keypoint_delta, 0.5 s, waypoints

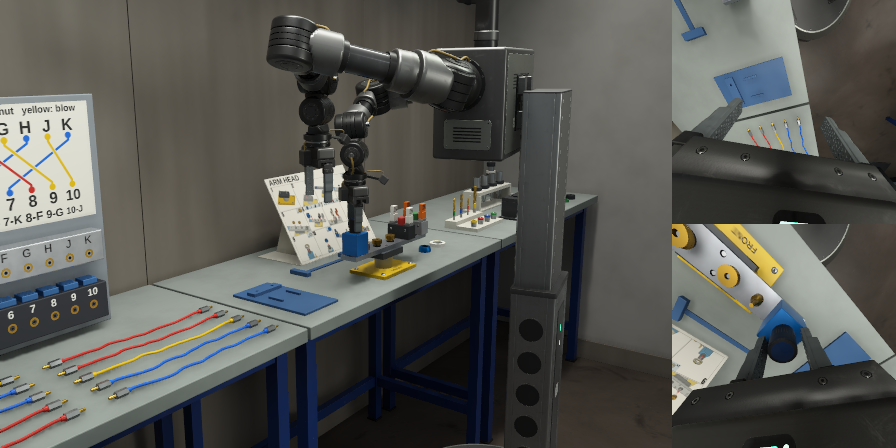R 50 444 1961, 0 100 0, 30 0 -95, 46. L -47 311 1739, 0 100 0, 41 0 -91, 110. Base. Camera 613, 0 22 98, 100 1 0

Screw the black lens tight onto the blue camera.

R501500500453499451544499552 L500500500 B500500500
